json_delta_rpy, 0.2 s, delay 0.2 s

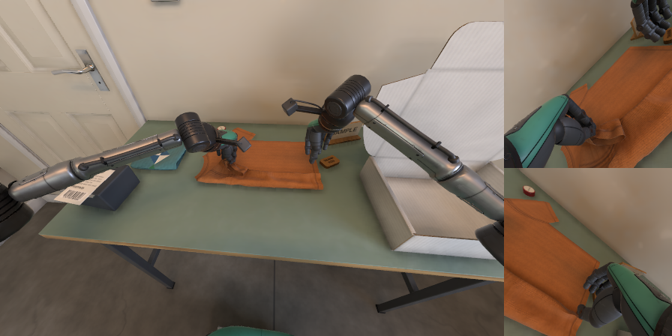R 599 -111 69, -14 -1 -99, 99 1 -14, 30, tips 15 24 124, 21 69 125, 4 69 125, -13 70 122, -28 72 109. L 593 132 40, 13 -1 -99, -97 19 -13, 0, tips 16 -42 125, 21 -49 125, 6 -51 127, -13 -47 121, -27 -49 109. Base. Head 7 33. Camera 178 10 425, 70 9 -71, 11 -99 -2

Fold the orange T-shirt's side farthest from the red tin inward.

{"left": {"position": {"x": 8.2, "y": -0.8, "z": -1.1}, "rotation": {"roll": -0.1, "pitch": 4.7, "yaw": -1.3}}}
